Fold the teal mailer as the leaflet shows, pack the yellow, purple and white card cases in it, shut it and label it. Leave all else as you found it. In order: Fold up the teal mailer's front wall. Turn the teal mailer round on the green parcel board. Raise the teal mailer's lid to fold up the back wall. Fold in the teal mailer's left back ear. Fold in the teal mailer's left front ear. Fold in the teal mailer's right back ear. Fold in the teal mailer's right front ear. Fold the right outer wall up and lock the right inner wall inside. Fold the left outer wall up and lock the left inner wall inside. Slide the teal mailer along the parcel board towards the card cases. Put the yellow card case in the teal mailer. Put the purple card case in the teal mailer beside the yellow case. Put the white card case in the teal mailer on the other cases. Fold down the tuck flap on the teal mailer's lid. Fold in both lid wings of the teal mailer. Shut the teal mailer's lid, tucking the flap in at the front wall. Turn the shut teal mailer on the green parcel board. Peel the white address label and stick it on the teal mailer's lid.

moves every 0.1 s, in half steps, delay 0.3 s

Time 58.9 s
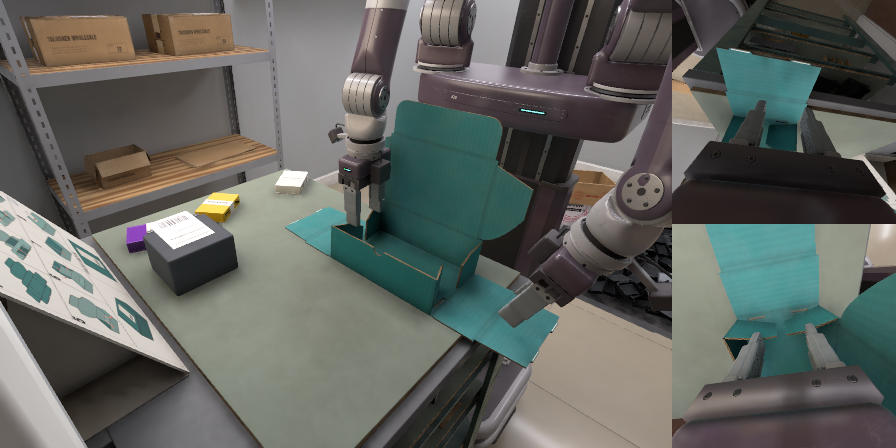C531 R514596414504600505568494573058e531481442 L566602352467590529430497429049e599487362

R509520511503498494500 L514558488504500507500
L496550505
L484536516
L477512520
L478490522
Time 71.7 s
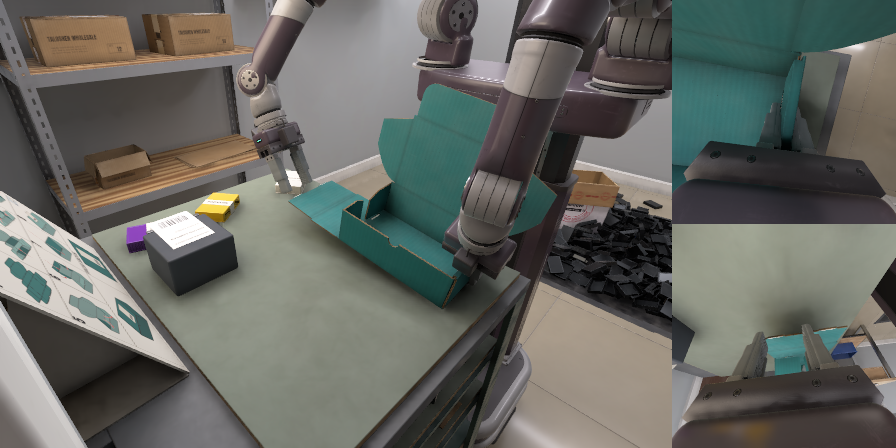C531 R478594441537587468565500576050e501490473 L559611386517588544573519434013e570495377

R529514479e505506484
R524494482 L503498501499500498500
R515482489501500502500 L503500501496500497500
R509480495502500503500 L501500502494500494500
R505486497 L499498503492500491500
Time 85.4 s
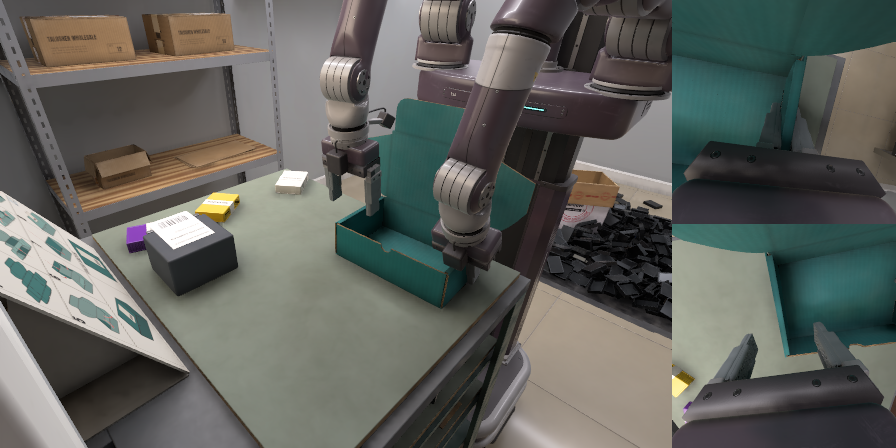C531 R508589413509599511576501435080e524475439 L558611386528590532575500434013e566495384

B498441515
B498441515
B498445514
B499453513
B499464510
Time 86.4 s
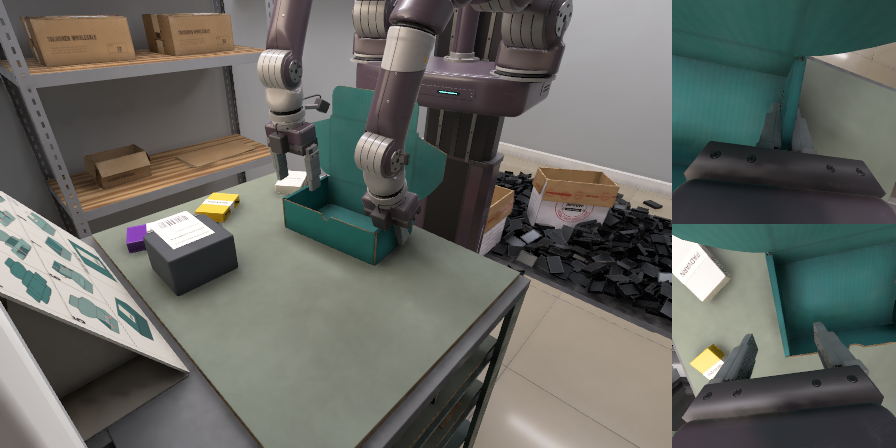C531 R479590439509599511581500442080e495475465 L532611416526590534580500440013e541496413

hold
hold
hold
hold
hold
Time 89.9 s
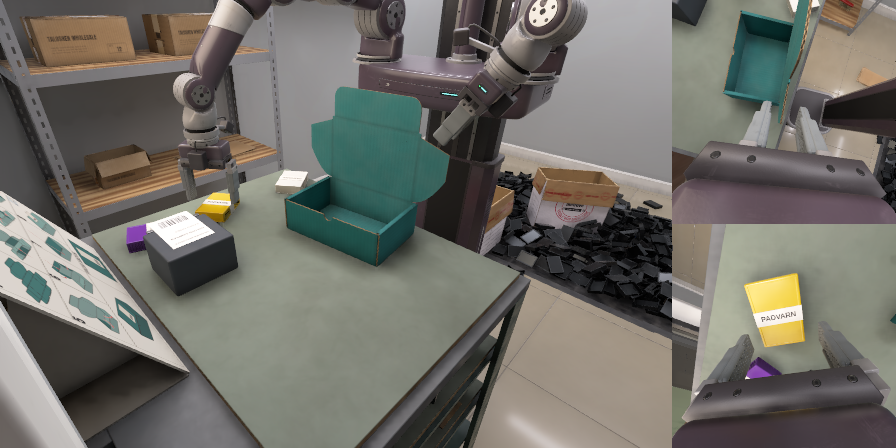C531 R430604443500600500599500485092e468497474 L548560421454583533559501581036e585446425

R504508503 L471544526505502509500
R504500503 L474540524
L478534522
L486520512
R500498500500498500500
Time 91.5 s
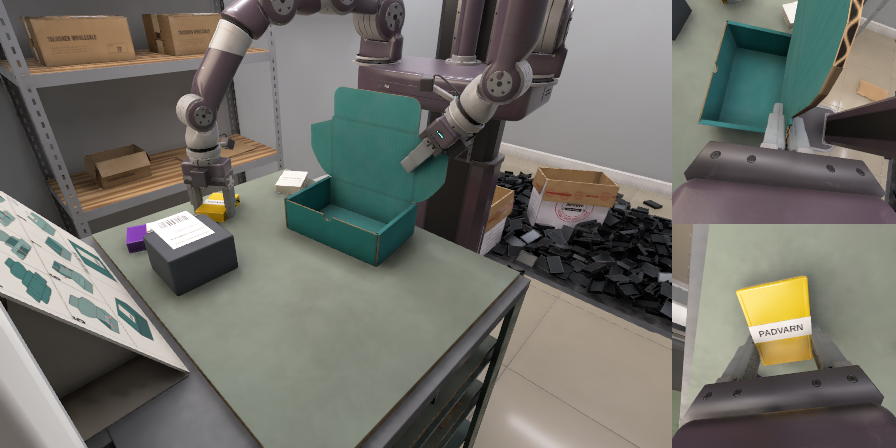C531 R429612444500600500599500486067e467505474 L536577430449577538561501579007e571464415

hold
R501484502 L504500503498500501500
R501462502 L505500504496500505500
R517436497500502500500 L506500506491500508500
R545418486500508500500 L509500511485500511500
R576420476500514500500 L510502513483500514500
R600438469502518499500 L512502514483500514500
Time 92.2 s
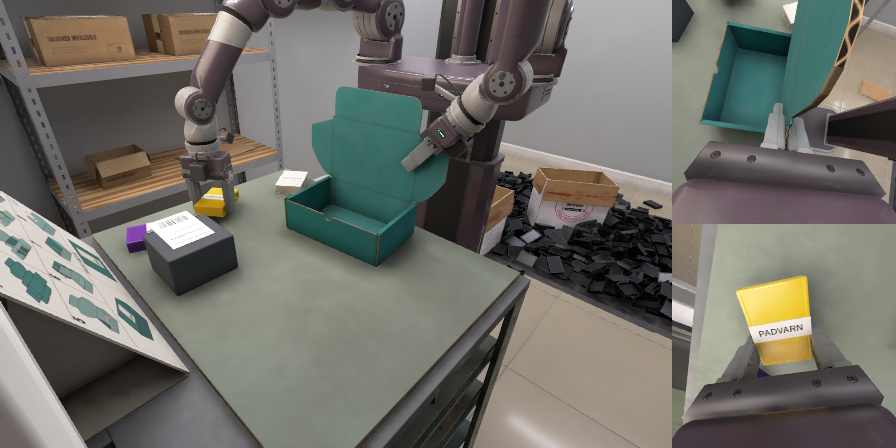C531 R430607444500600500599500486067e467502474 L536577430447577536561504579007e572464415

R614458466502522499500 L510502510487500510500
R616472462501524497500
R619480463501524497500
R619484463499524498500
R619490463499524498500
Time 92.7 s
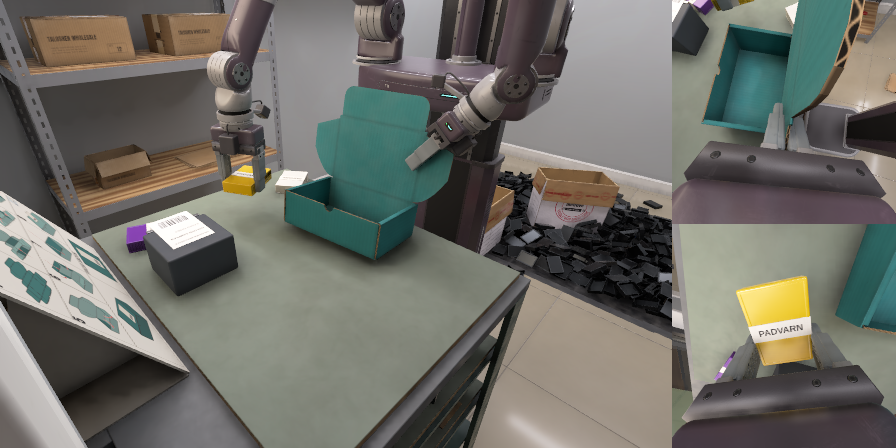C531 R450592437499600500596501473067e481482470 L538578433440575526559520578007e575465418

R622494464501524497500 L501498502
R622498464501524497500
R621502462499524498500
R614510466499520498500
R602516470499510498500
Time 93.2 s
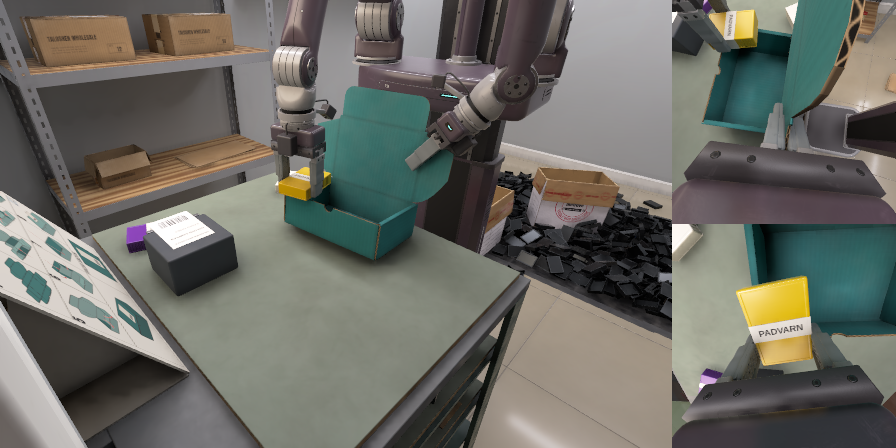C531 R481588426499600500588501452067e499475463 L538578433440575526559520578007e575465418

R577532478
R543554487
R517572497
R504578503
R500570504
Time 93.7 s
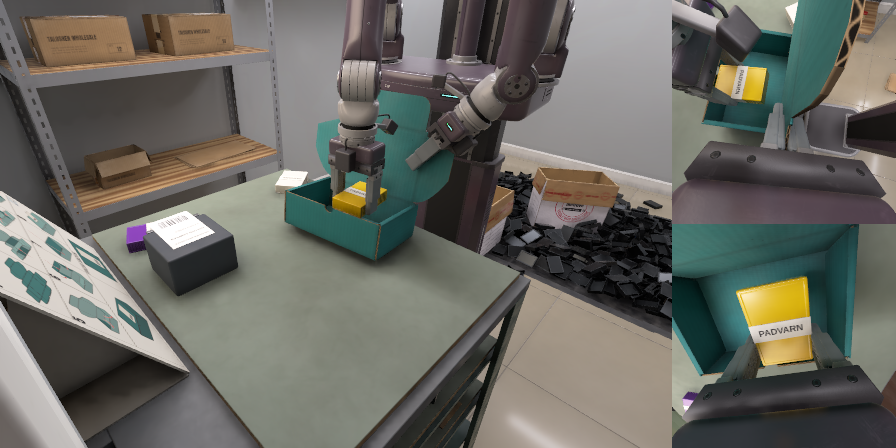C531 R510594416499600501581501441067e516479456 L538577432440575526559520578007e575465418

R500552504
R499530503
R499512503
hold
hold
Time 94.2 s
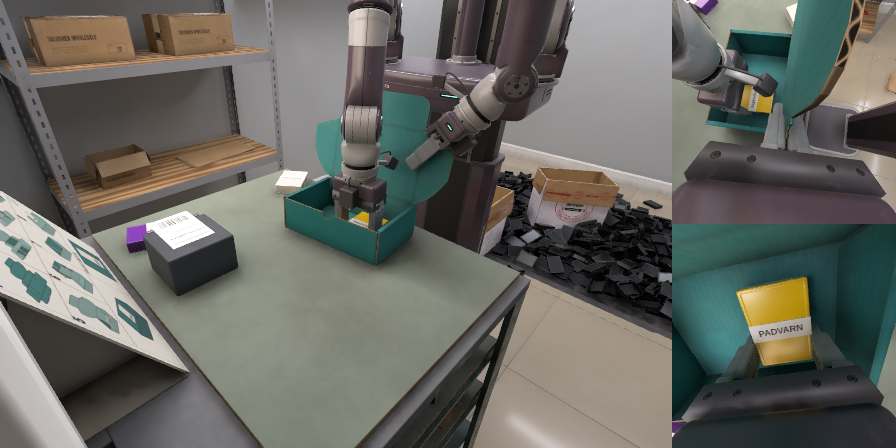C531 R511611416500600500581500441067e516493451 L538577432440575526559521578007e575465418

R499500503500502500513
R499494503
R501460502
R499422503
R490404506
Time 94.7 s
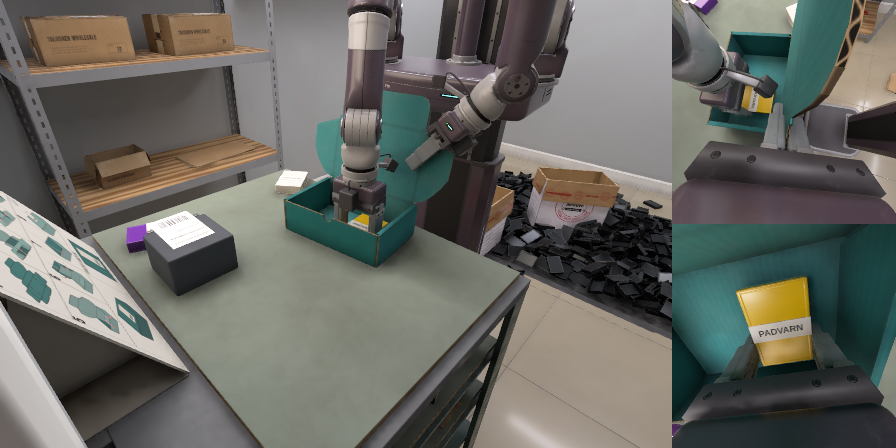C531 R511612416500600500580500440079e516494451 L538577432440575526559520578007e575465418

R472408511500498500500
R434426517500492504500
R395448522499486507500
R374466520497478511500
R367476520495470516500
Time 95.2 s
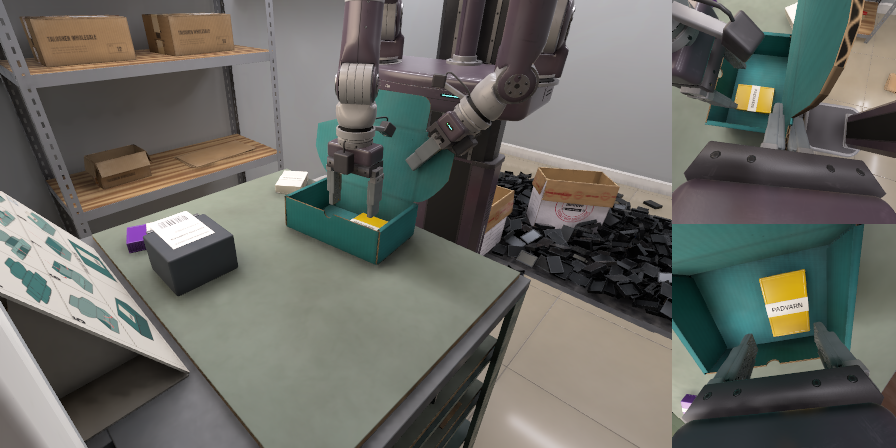C531 R507592417499600499581500441080e515479456 L538577433440575526559520578007e575465418

R366482518495466519500
R365484514495466519500
R366488511495466519500
R362492508496466521500
R363498506496466521500
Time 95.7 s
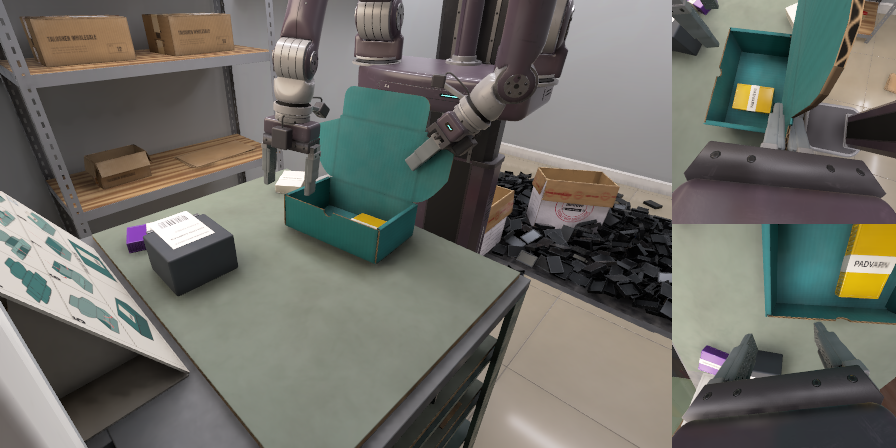C531 R473584422489599494592508462080e500473464 L538577432440575526559520578007e575465418

R362502504493466520500
R362506499493466520500
R364512494493466520500
R372522489495468519500
R385530482495472516500
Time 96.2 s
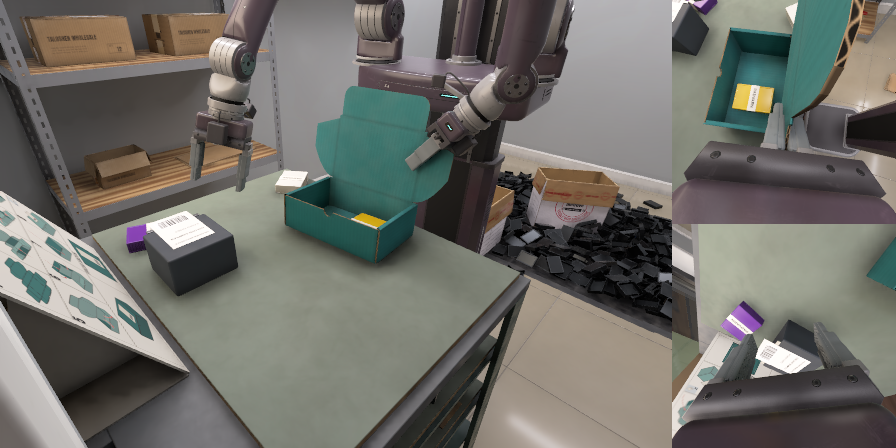C531 R437584424476596483597523492080e484479470 L538577432440575526559520578007e575465418

R411538476495482512500
R441538473
R470524483498498505500
hold
R500498500
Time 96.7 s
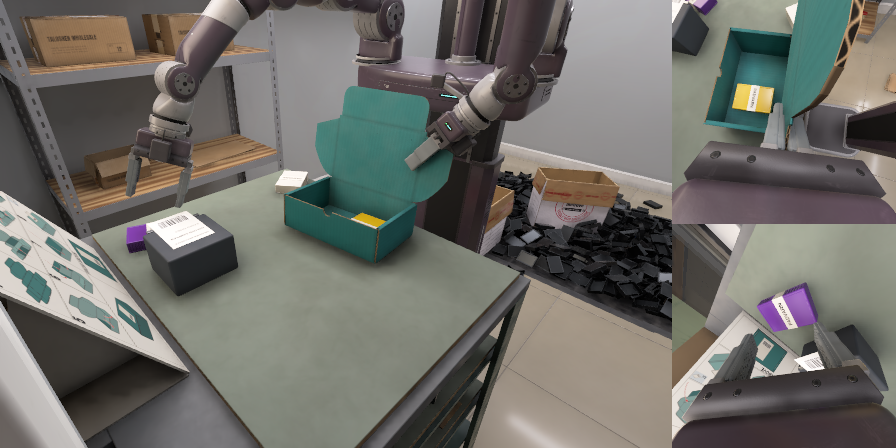C531 R409591420471592474593533513080e469498472 L538577433440575526559520578007e575465418

R503498501
R503498501500500500500
hold
hold
R500516500500500500460
R500534500500500500460
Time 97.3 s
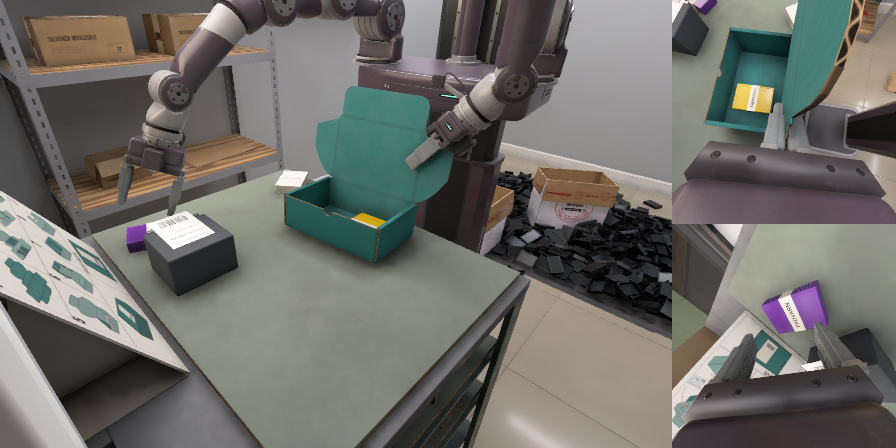C531 R405594418469591474593535513080e468505472 L538577433440575526559520578007e575465418

R501544502500500500460
R501540502498500501460
R501534502
R501524502
R504512503
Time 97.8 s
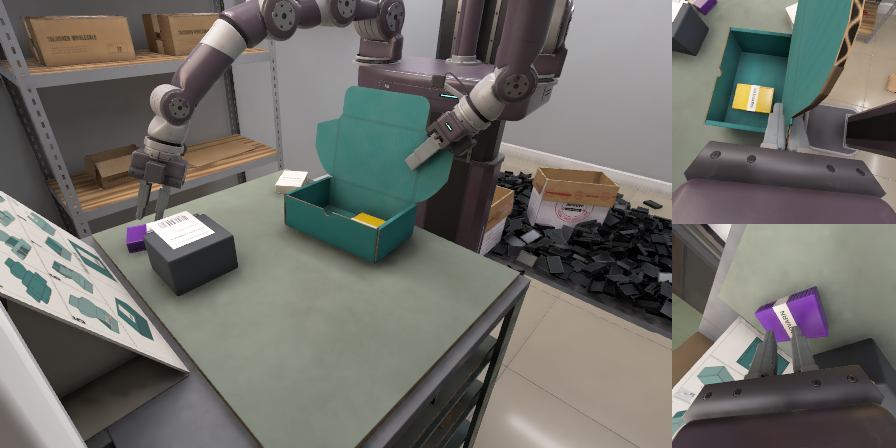C531 R405602417469592474593535514008e467512471 L538577433440575526559520578007e575465418

hold
hold
R504508503
R505508504
R514508517
R528508533
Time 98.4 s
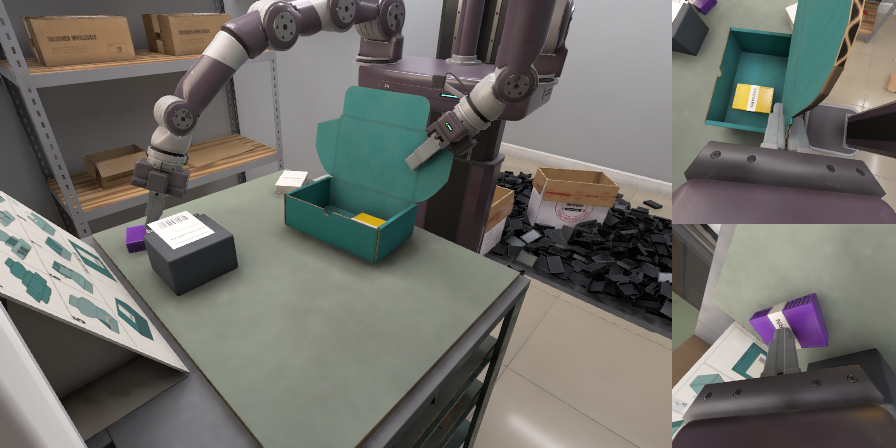C531 R404605417468591473592536513000e467517471 L538577433440575526559520578007e575465418

R540508546501502497500
R547508556
R549508559502502499500
R549508559502504499500
R549508559
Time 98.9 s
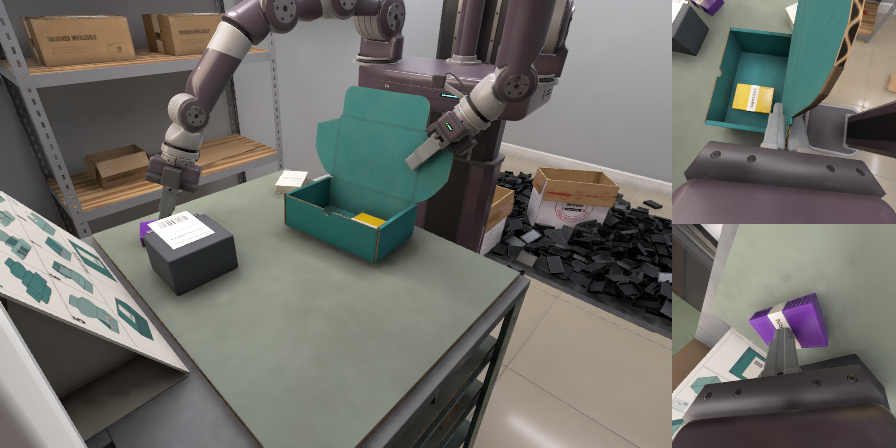C531 R410605424468591473592536512000e468509472 L538577433440575526559520578007e575465418

R549508559503502496500
R548508558503502496500
R545506552501504497500
R534498540
R521484525
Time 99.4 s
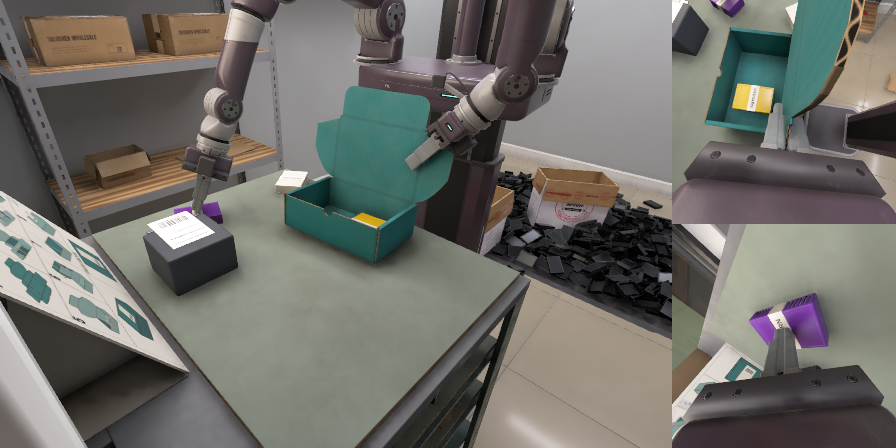C531 R423606439467591474593536510000e470496476 L538577433440575526559520578007e575465418

R508454509
R504432503502500499500
R502450499
hold
R500496500
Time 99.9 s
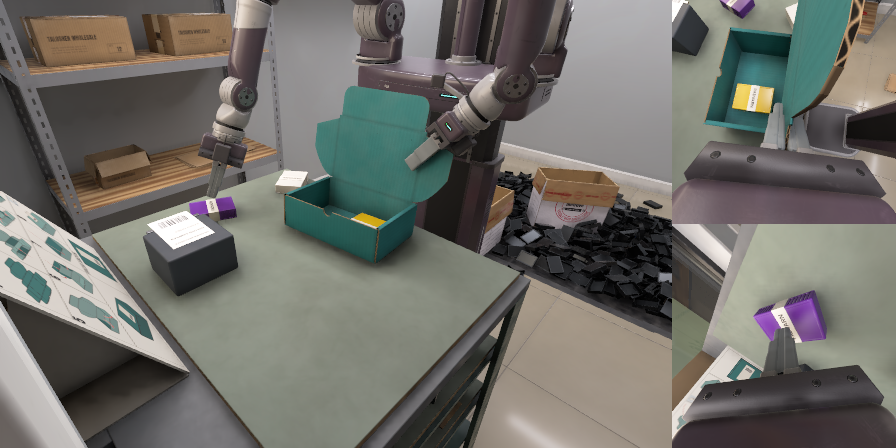C531 R428599445468591474593536509000e472487480 L538577432440575527559520578007e575465418

hold
hold
hold
hold
Re505506504 Le499500498
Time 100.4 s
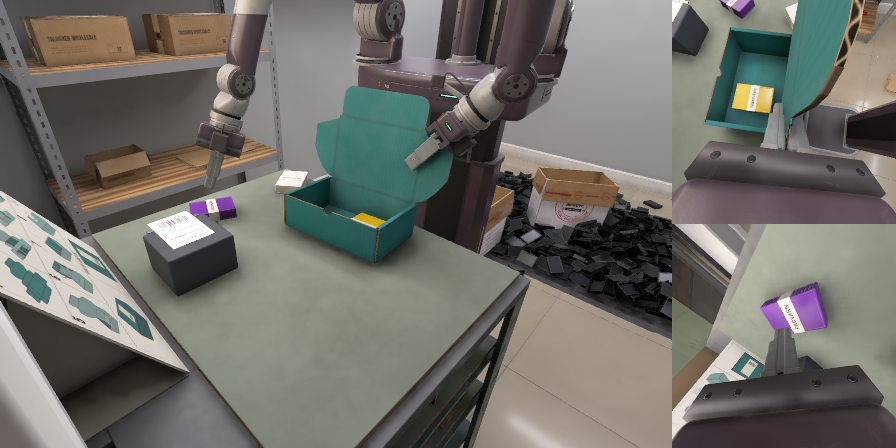C531 R428595445468591475593535509000e474482481 L538577433440575527559520578007e575465418

R501498502500502500540
R502498499500512496540
R497496499500524491540
R496498500501532490540
R496498500503534489531
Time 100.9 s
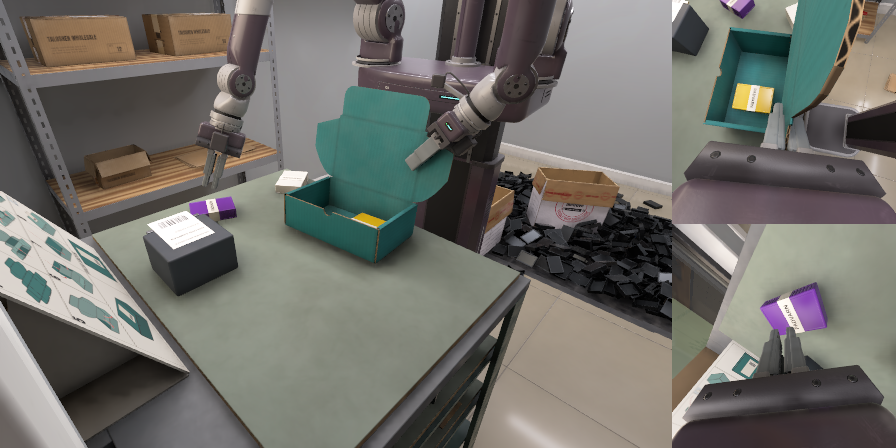C531 R428595445468591475593535509009e474483481 L538577433440575526559520578007e575465418

R491498500502546487500
R491502496500558479500
R488504495501566477500
R488506495501568477500
R490508494501568477500
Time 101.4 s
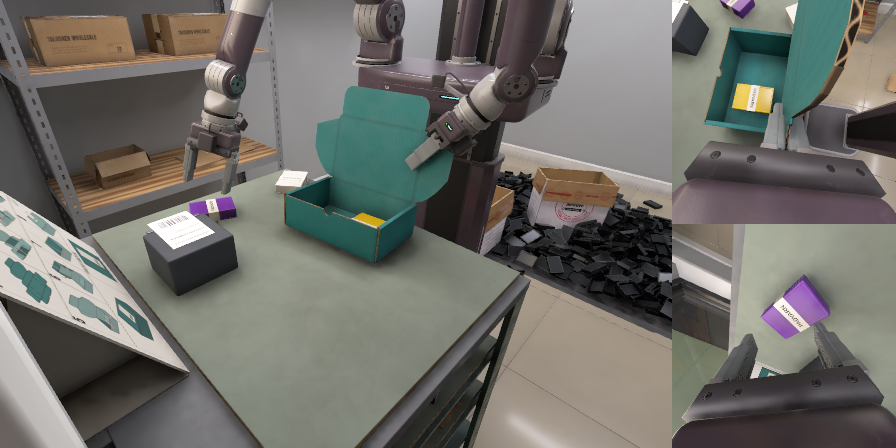C531 R426595445473595486594523474080e475485480 L538577433440575526559520578007e575465418

R493510495501568477500
R495512496501568477500
R495512496501568477500
R498508497499548482500
R500504500499520494500
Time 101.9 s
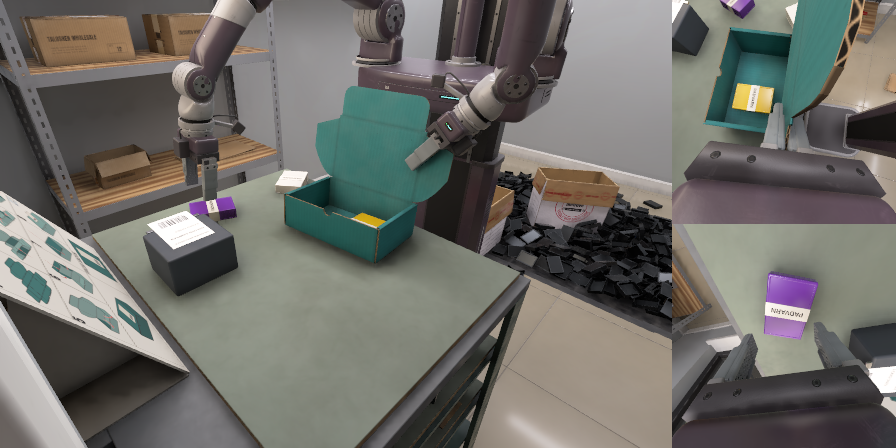C531 R424597443488599498567507426080e470494477 L538577433440575526559520578007e575465418

hold
hold
hold
hold
R502526503500502500512
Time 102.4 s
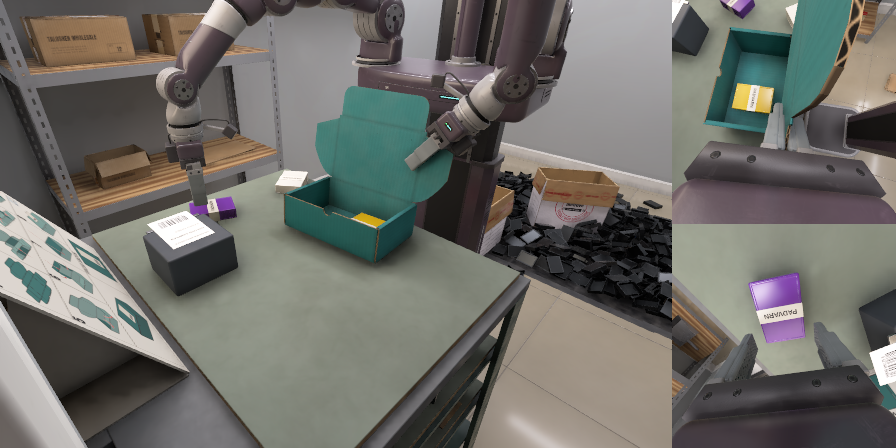C531 R423600442500600500538500408080e467501476 L538577433440575526559520578007e575465418

R504552507500506500500
R504560507
R502550503
R501528502
hold
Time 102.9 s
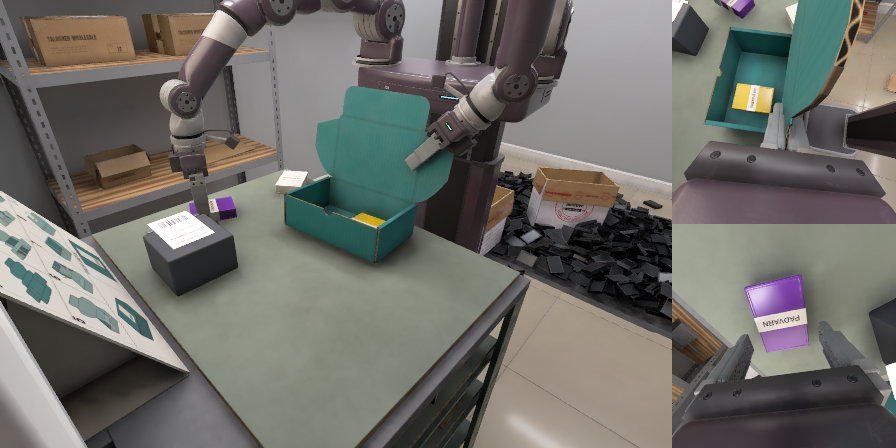C531 R423607443500600500536500407092e466505476 L538577433440575526559520578007e575465418

hold
R503498501
R503498501500500500471
hold
hold
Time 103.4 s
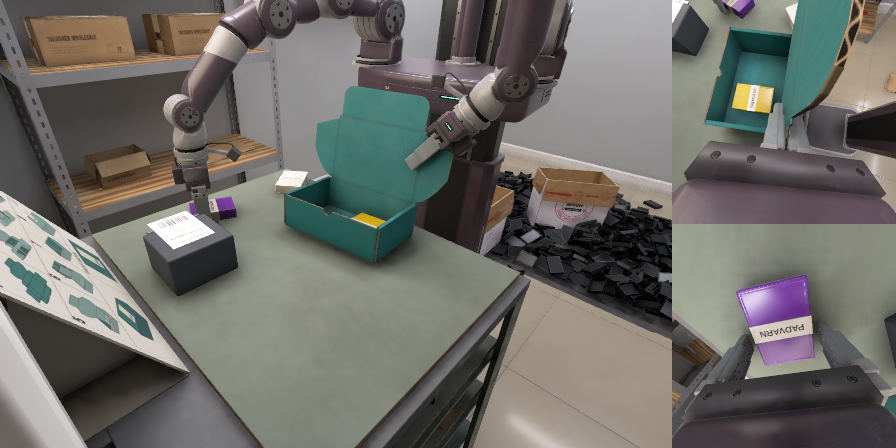C531 R423612443500600500536500407092e466511476 L538577433440575526559520578007e575465418

R501498502
hold
R501498502500500500494
R503494501
R503474501e508490507 Le499500498
R506448499
R529424495500494500500
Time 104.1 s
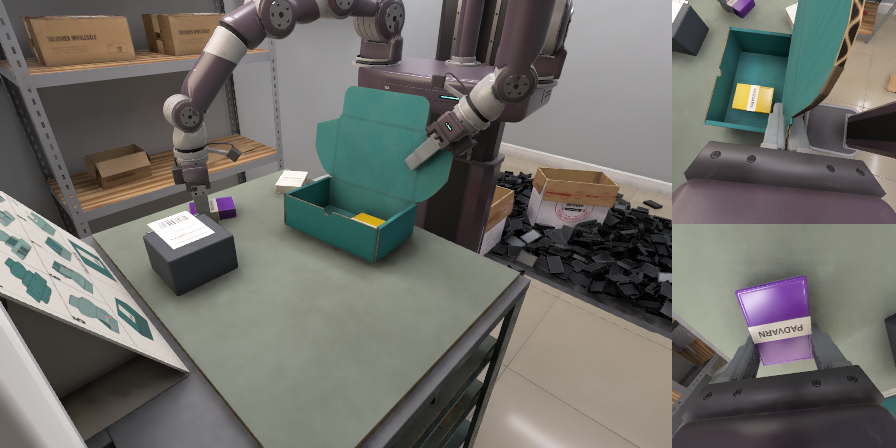C531 R423612443500600500536500407067e466511476 L538577433440575526559520578007e575465418

R560412492500486500500
R589424487501478497500
R608446481501472497500
R620464476502468499500
R622474477502468499500
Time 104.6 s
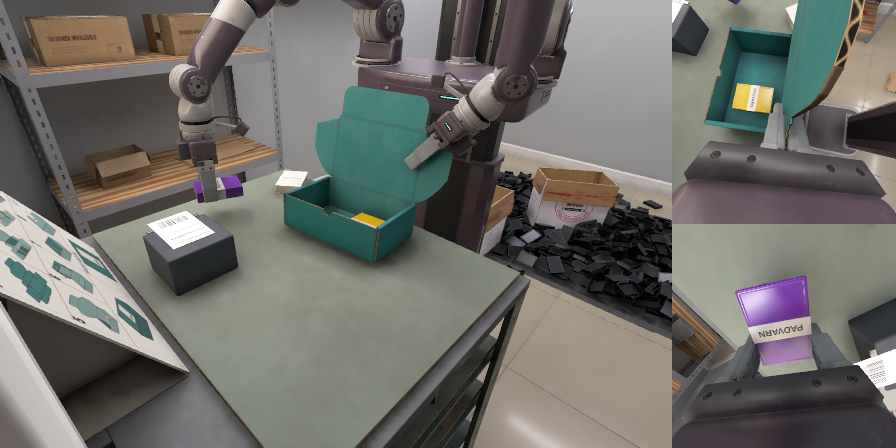C531 R431596441499600499543500410067e471497476 L538577433440575526559520578007e574465418

R625482478501468497500
R626490480501468497500
R626498480501466497500
R625504478501468497500
R613510480499478498500
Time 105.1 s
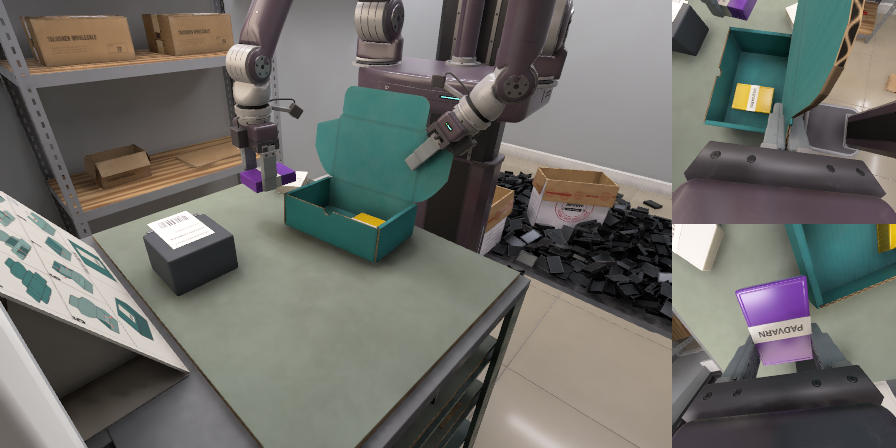C531 R462588435499600500566501425067e489480473 L538577433440575526559520578007e574465418

R596520483499488498500
R561544491
R529566498
R510578501
R504576503
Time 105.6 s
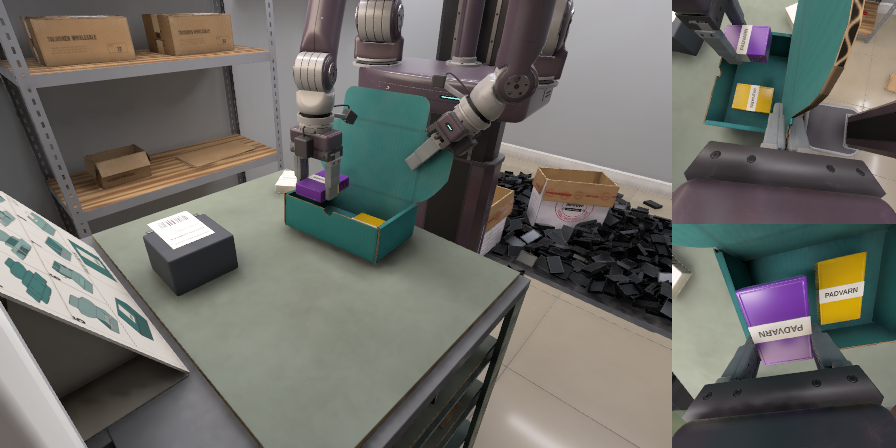C531 R490591429499600500580501440067e505477467 L538577432440575526559520578007e574465418

R502562503
R500542504
R500520504
hold
hold
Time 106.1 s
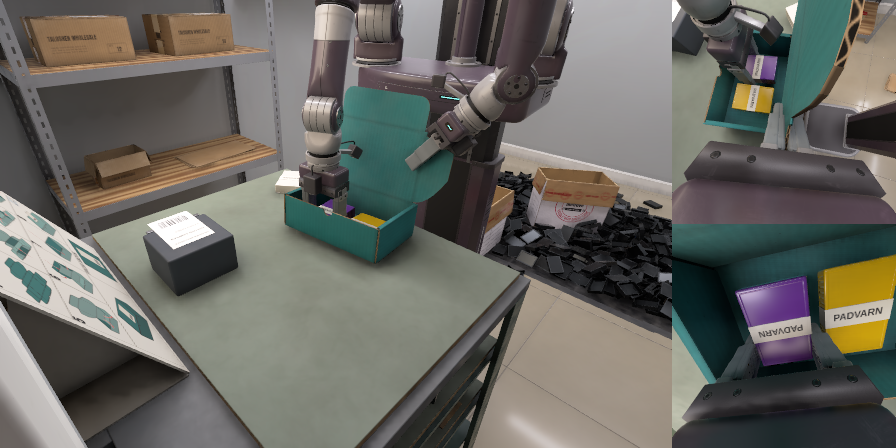C531 R493610428500600500580500440067e505491460 L538577432440575526559520578007e574465418

R501500502500500500511
R501492502
R501460502
R500428500
R496410497
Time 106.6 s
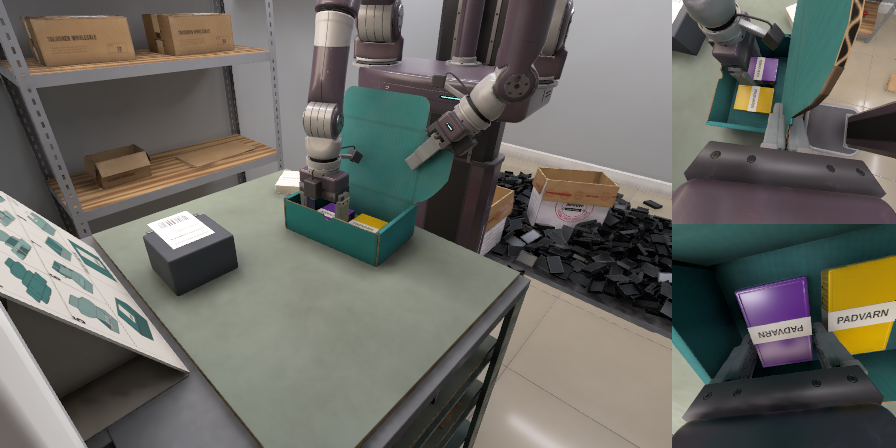C531 R493612428500600500580500440078e505494460 L538577432440575526559520578007e574465418

R488406495
R457414489502492499500
R426426491502482499500
R417452528500476500500
R423476575500474500500
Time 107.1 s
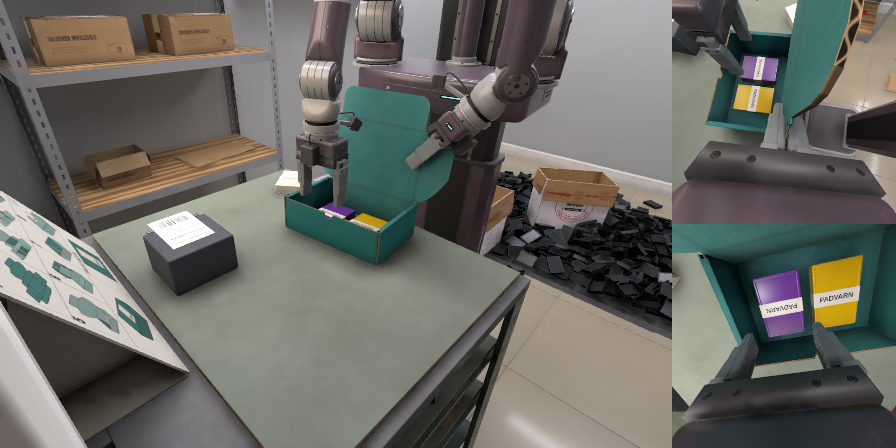C531 R491592428500600499581500441078e506480465 L538577433440575526559520578007e574465418

R442500606500474500500
R458516617501472502500
R469528621501472502500
R478538620501474502500
R487546615501474502500
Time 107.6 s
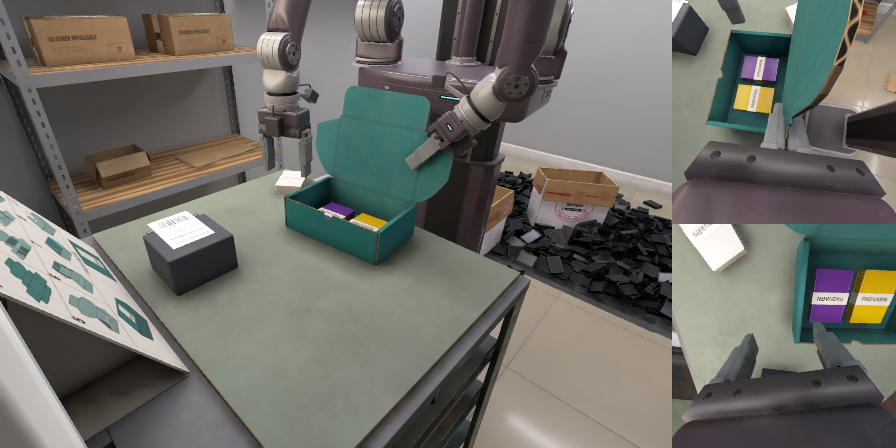C531 R473584443501600499592499461078e496471476 L538577432440575526559520578007e575465418

R495548606503476501500
R501546589503484501500
R506540568501492502500
R505524538
R503508514
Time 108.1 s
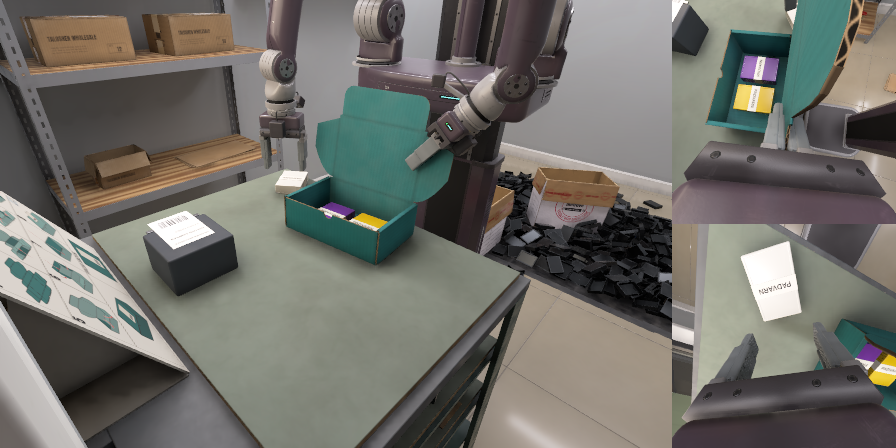C531 R468594470501600499598499481078e488473488 L538577433440575527559520578007e575465418

R502500503
hold
hold
R503526505500498500514
R505550509500496500500
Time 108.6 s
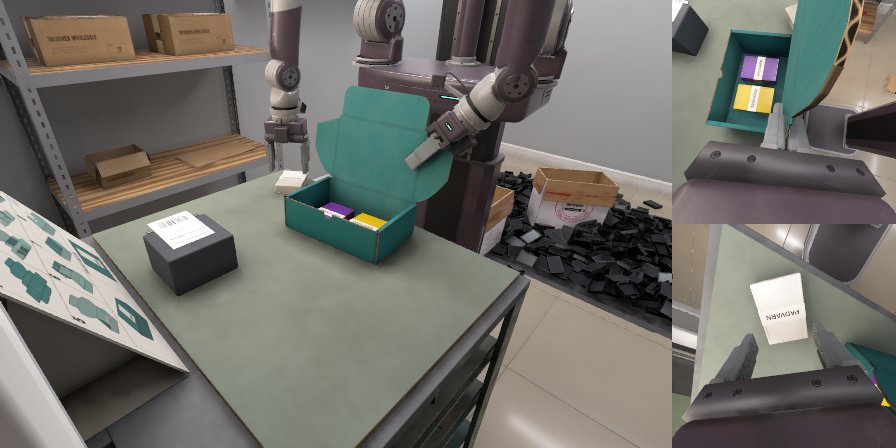C531 R469600479500600499599500485078e484476490 L538577433440575527559520578007e574465418

R504556507500496500500
R502544503
R502526503
hold
hold
